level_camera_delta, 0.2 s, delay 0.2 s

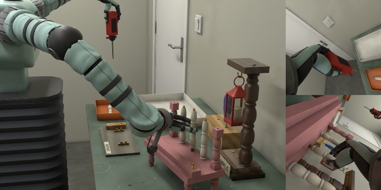R 149 430 1056, 93 33 14, -14 -1 99, 13, tips 13 24 105, 19 49 106, 3 48 105. L -137 185 1742, 0 100 1, -78 0 -63, 37, tips 10 -11 105, 18 -59 105, 4 -61 104. Base. Camera 1415, 0 30 96, 100 0 0

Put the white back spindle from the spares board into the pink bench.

R499510500500500501488t500506498i499495498m500498499 L500499500500500500485t503474495i499514496m500511496 B500500500
